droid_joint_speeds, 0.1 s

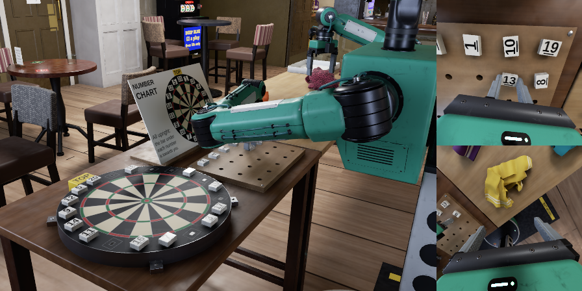R joints 103 91 -78 122 -76 111 -118, 393 -480 254, -1 0 -100, -48 -88 0, 110. L joints 73 -1 -83 84 72 -95 75, 526 -144 17, -1 0 -100, -15 -99 0, 33. Torso joints 575. Base. Camera -64 1085 545, 47 -80 -37, -86 -52 2

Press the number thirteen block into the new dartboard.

[0.00, 0.00, 0.00, 0.00, 0.00, 0.00, 0.00, 0.00, 0.07, 0.01, 0.08, 0.05, 0.07, -0.09, 0.02, 1.00, 0.001, 0.000, 0.000, 0.00]
